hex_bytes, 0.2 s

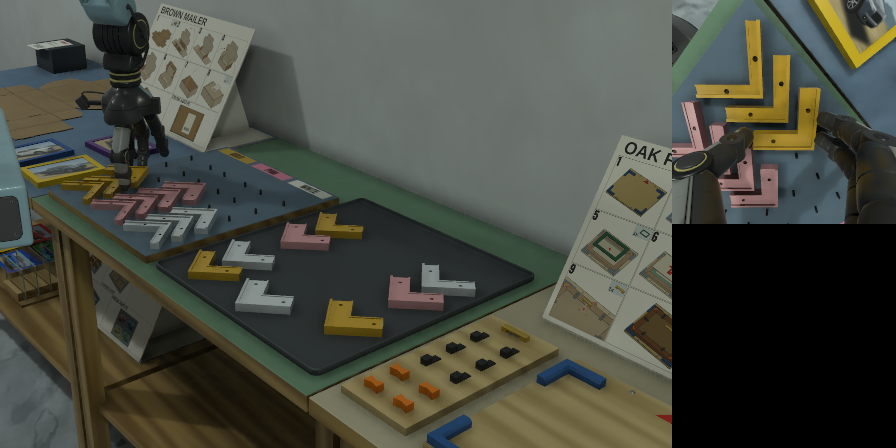R -405 643 1751, 0 100 2, 13 -2 99, 81, tips 0 -53 176, 30 50 178, 0 51 179, -30 109 169. Base. Camera 693, 0 40 92, 100 -1 0

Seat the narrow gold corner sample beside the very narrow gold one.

7FD7FD840800800800913800800800800800800800800800800800800800800800
